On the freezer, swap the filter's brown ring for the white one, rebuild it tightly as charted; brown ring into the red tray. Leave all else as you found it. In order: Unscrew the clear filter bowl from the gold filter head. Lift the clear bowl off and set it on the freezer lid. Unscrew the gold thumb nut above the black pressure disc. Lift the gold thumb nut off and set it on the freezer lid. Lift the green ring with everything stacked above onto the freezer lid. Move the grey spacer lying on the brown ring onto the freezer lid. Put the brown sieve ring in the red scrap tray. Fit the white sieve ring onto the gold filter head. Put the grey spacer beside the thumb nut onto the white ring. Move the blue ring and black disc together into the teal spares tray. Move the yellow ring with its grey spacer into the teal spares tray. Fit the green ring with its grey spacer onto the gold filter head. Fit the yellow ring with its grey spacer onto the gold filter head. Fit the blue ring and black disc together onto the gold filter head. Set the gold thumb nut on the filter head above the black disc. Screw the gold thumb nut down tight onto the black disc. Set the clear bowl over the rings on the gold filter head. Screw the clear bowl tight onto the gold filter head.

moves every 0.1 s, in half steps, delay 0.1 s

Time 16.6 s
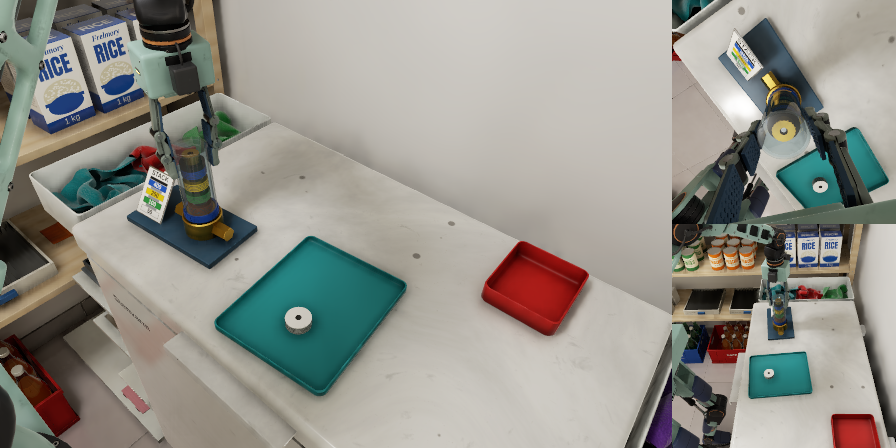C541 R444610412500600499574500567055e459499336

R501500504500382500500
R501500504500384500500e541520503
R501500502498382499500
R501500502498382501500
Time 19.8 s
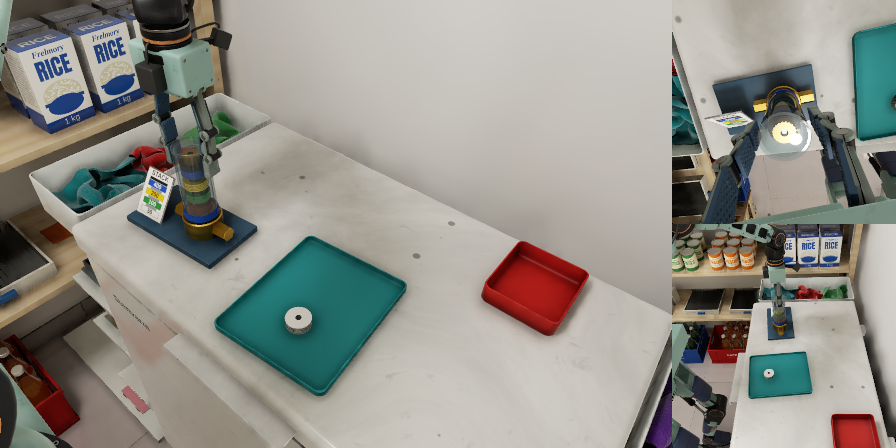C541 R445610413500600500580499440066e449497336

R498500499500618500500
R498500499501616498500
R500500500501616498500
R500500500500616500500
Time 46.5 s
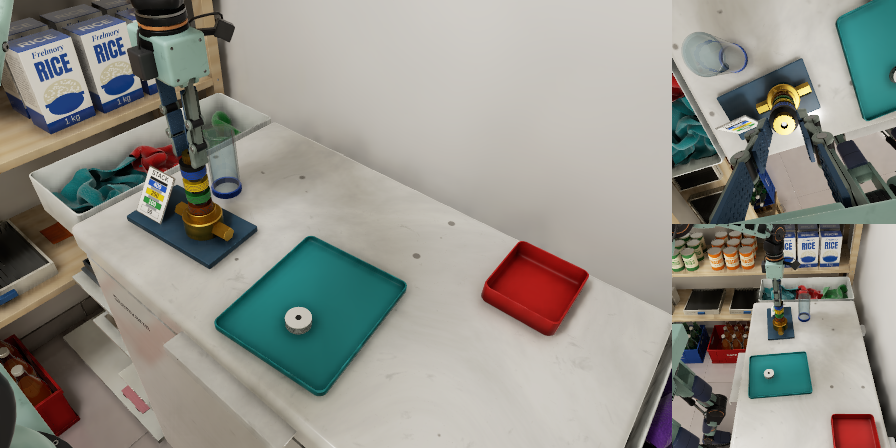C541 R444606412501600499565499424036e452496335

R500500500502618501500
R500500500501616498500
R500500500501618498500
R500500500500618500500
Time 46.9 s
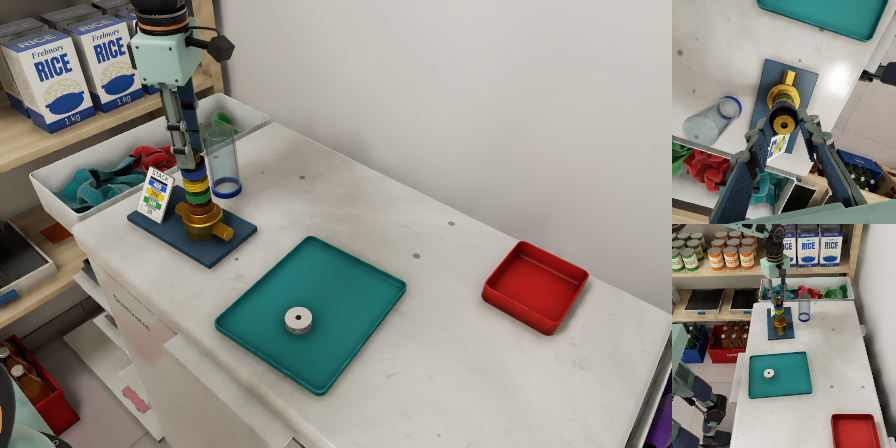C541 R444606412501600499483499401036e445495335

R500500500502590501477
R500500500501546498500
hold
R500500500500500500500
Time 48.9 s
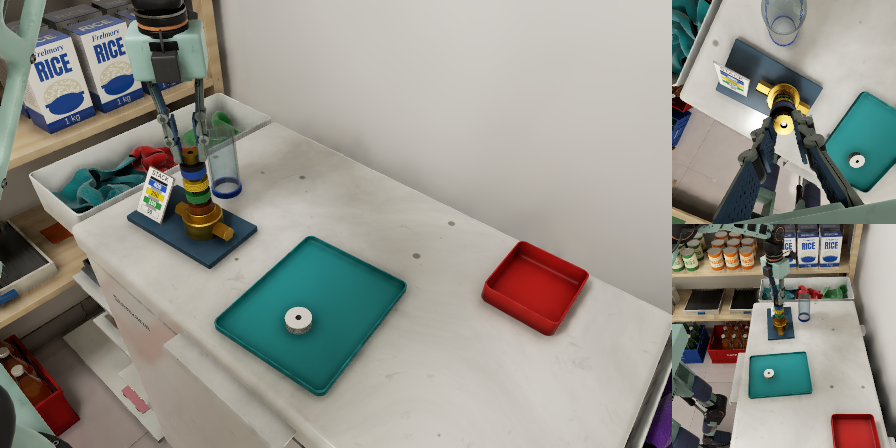C541 R444606412501600500596499527023e458497334

R499500502498380501500
R498500501498382501500
R498500499499384502500
R498500499499384502500
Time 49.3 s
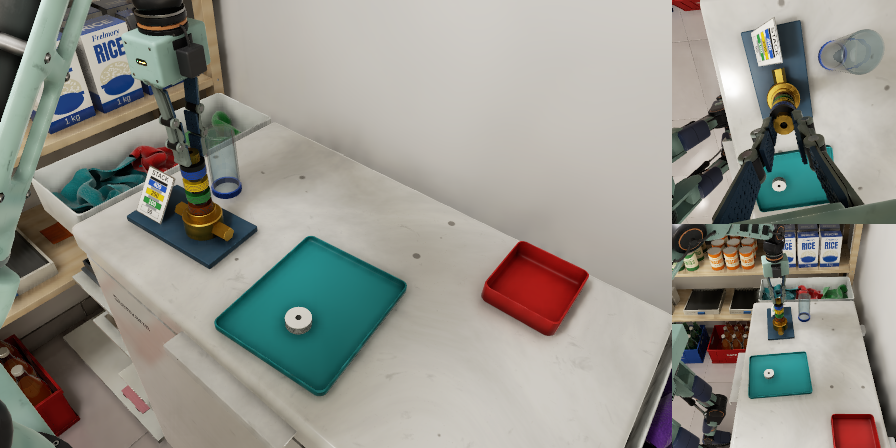C541 R444605412501600499539500592023e465500335

R498500499498382501500
R498500499498382501500e540526507
R498500499498382501500
R498500499496382501500
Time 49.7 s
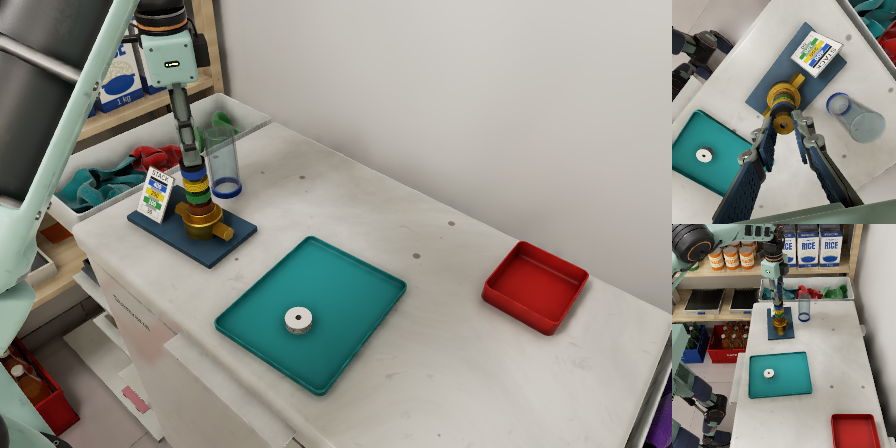C541 R444605412501600500454500589023e473503335

R498500499496410501513
R498500499498454499500
hold
hold
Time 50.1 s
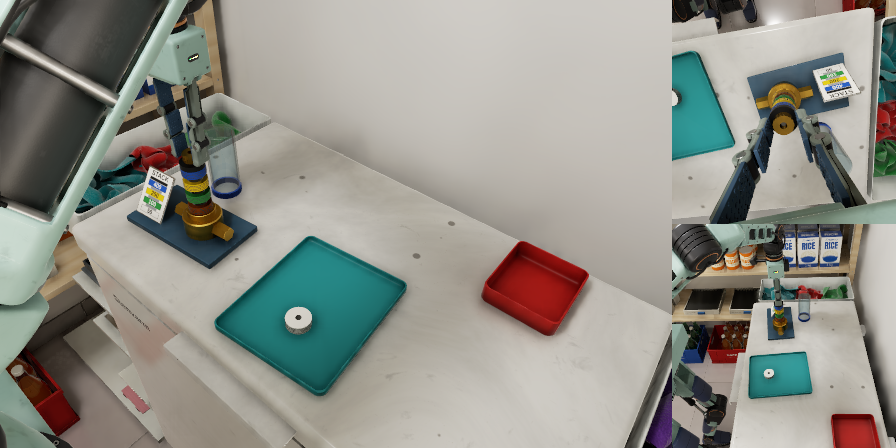C541 R444605412501600500416501554037e478508336

R502500501500528500500
R500500500500574500500
R500500500500606500500
R500500500502616501500e472480496
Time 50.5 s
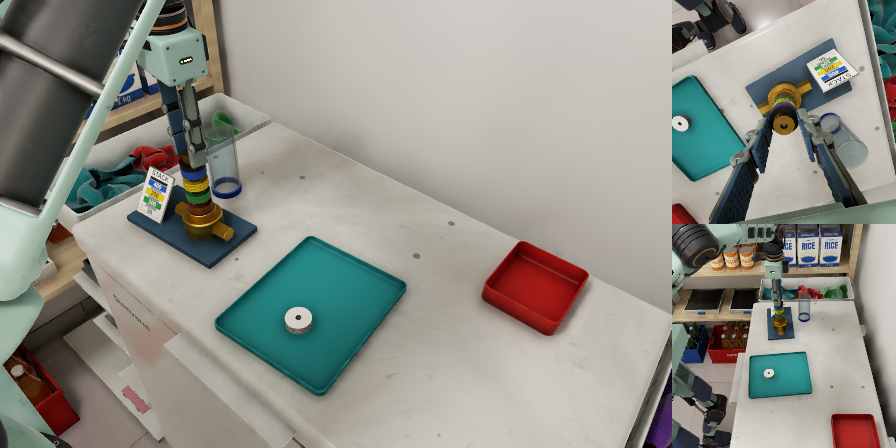C541 R444605412501600499440501580036e476506336

R501500498502618501500
R501500498502618501500
R500500500501616498500
R499500502501618498500
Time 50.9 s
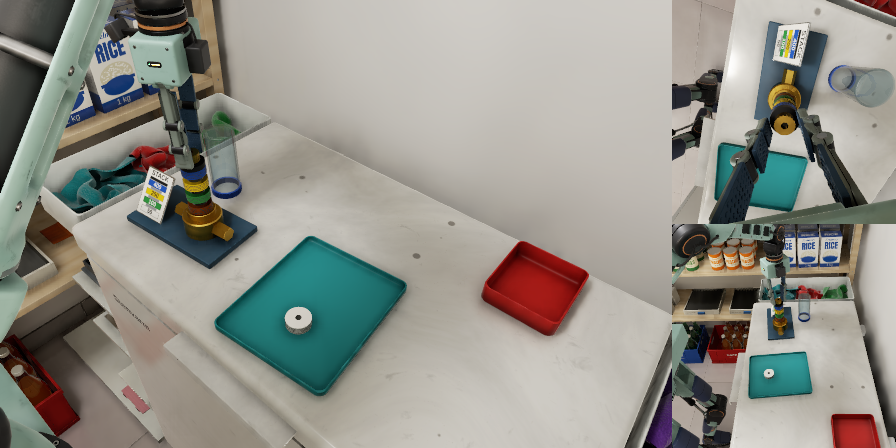C541 R444605412500600500523500597036e469501335

R499498502502618501500
R500500500502618501500
R501500498500618500500
R500500500500618500500
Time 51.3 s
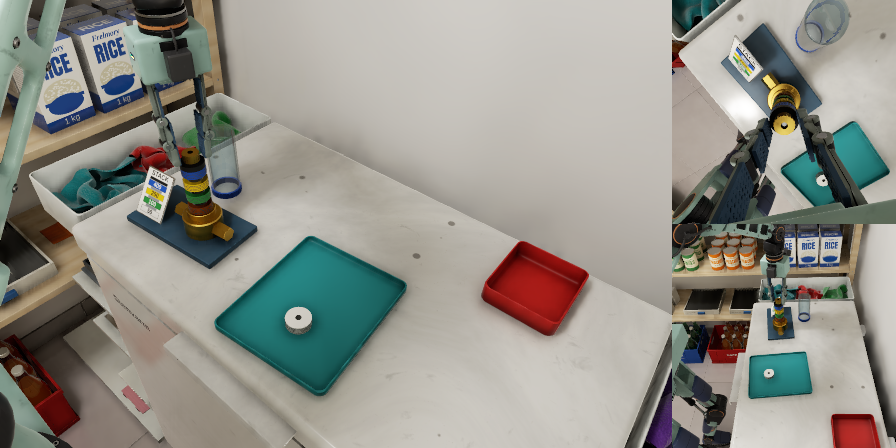C541 R444606412500600499589500545036e461498334

R499498502501618498500
R500500500501618498500e475494499
R500500500502618499500
R501500498502616501500
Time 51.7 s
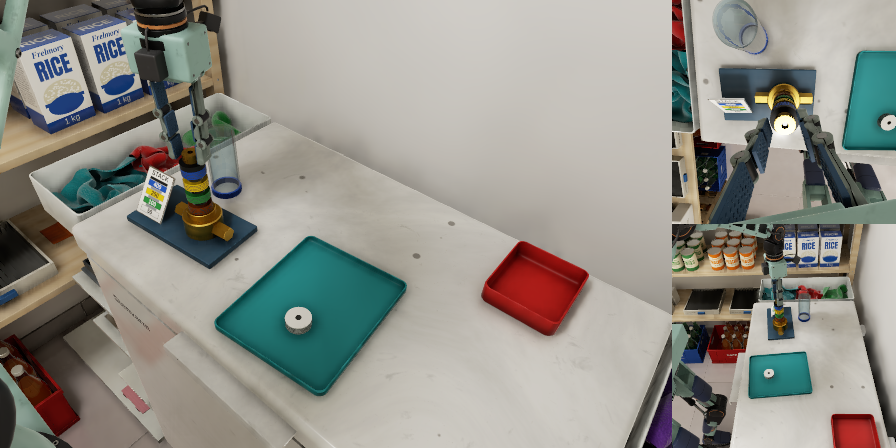C541 R444605412501600499591499459036e455496334

R500500500500616500500
R500500500500618500500
R500500500501618498500
R500500500502618499500
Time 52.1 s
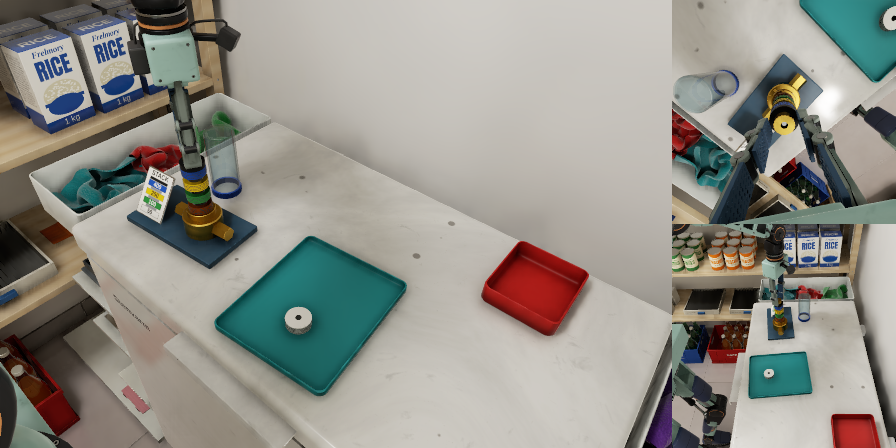C541 R444605412500600499526499404036e448495334

R499500502502616499500
R500500500500616500500
R500500500500592500477
R500500500500546500500
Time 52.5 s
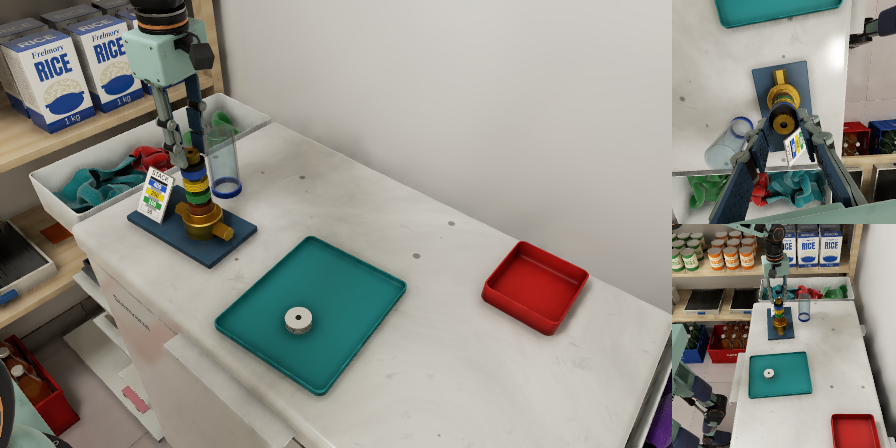C541 R444605412501600499445500416036e442495335

hold
hold
hold
hold
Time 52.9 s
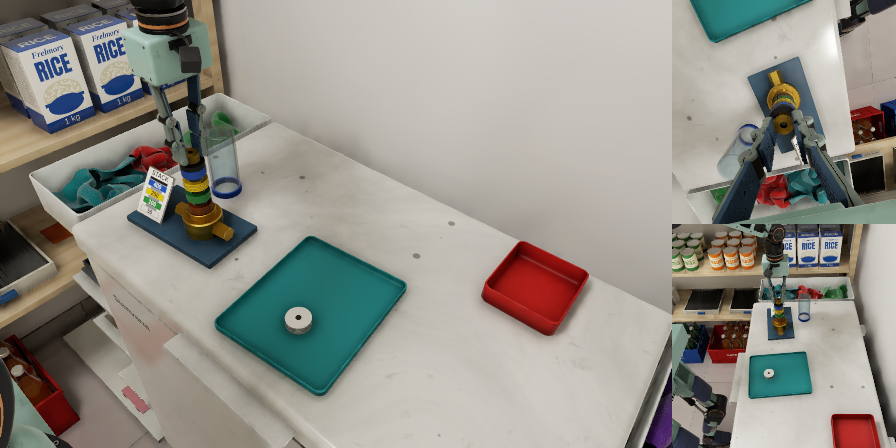C541 R444605412500600499436500423023e441495335

hold
hold
R501500498500452500500
R501500498500402500500
R501500498500382500500
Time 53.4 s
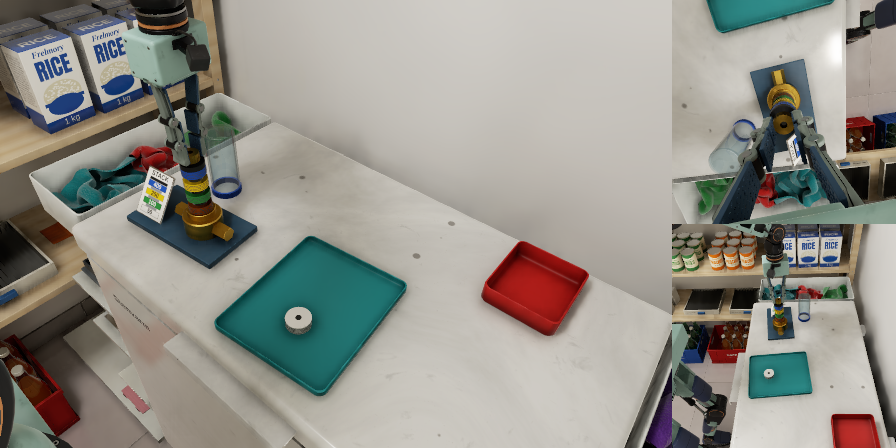C541 R444605412501600499457500410023e442495335

R500500500500384500500
R500500500498382499500e535504501
R500500500498382499500
R502500501498384501500
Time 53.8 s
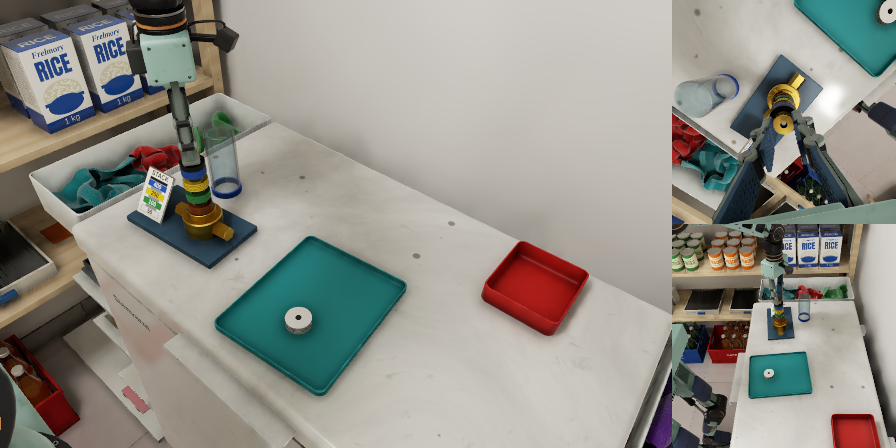C541 R444605412501600500542499409023e448495334

R502500501498382501500
R499500502498382501500
R499500502498384499500
R499500502498384499500
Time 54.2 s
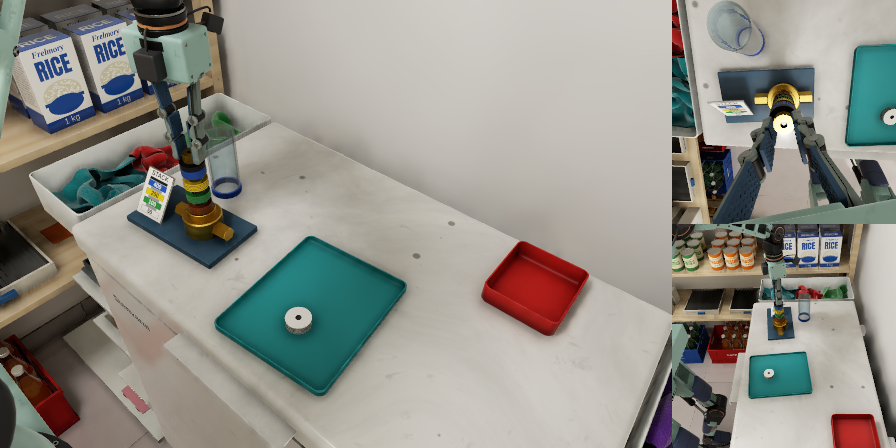C541 R444605412501600500596499473023e454496334

R499500502498382499500
R499500502498382499500
R499500502498382501500
R498500501498382501500e539518503
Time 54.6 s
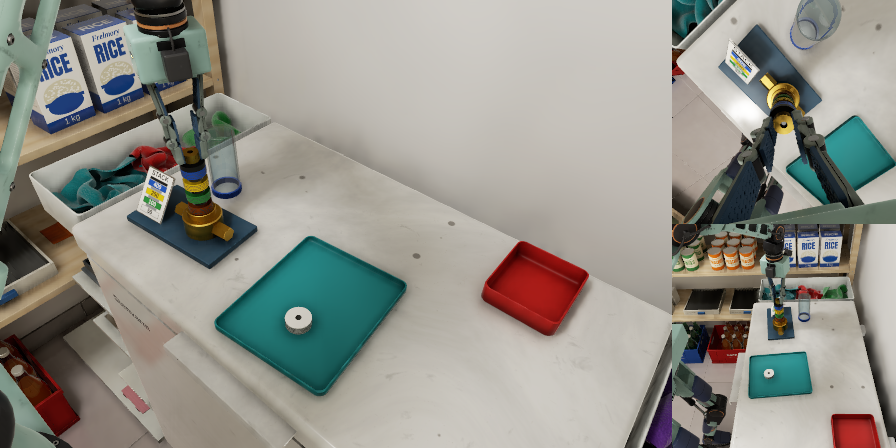C541 R444605412501600499582499557023e460498334

R498500501498382501500
R498500501499382502500
R498500499498382501500
R498500499498382501500
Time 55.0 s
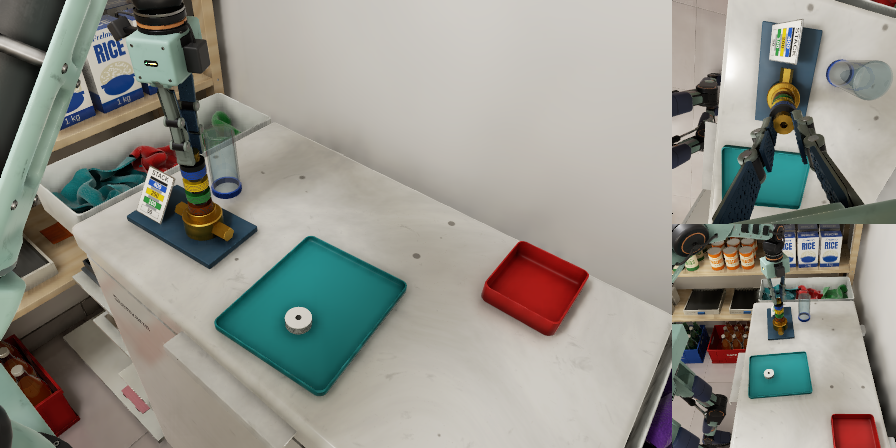C541 R444605412501600500508500600023e468501335

R498500499498382501500
R498500499496382501500e541530509
R498500499496390501513
R498500499498432501500
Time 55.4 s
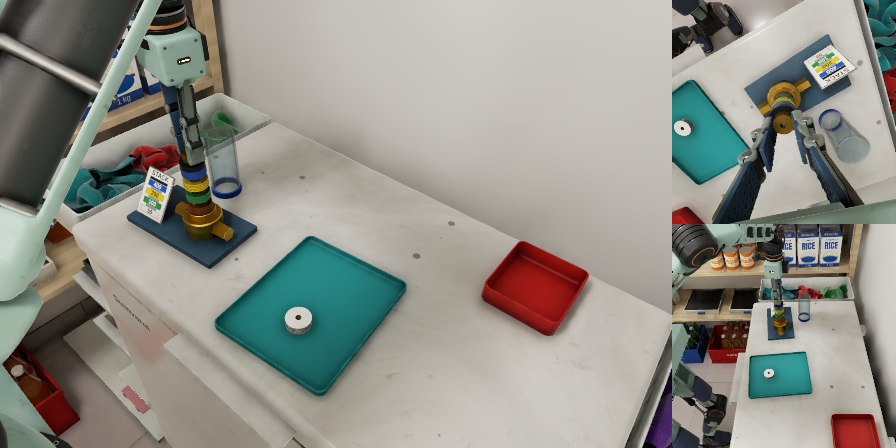C541 R444605412501600500429501570023e475505335

R498500499498474501500
hold
R500502500500508500500
R501502498500550500500
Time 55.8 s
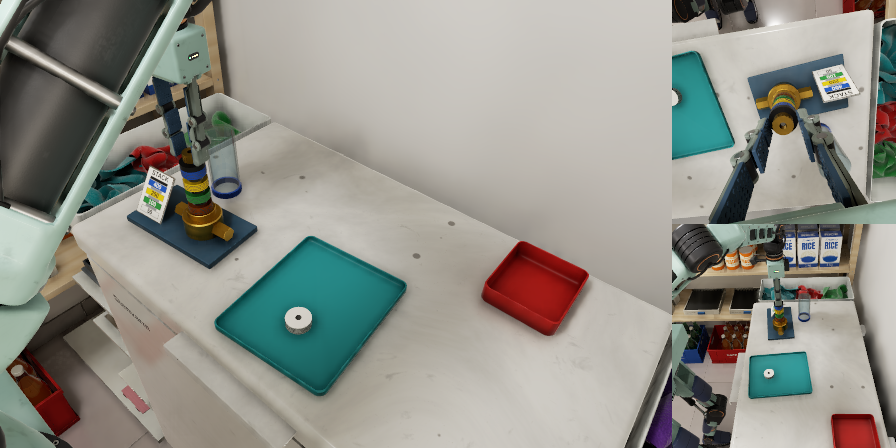C541 R444605412500600499416501554036e478508336

R501500498500594500500
R500498500502614499500
R499498502502618499500
R500500500500618500500
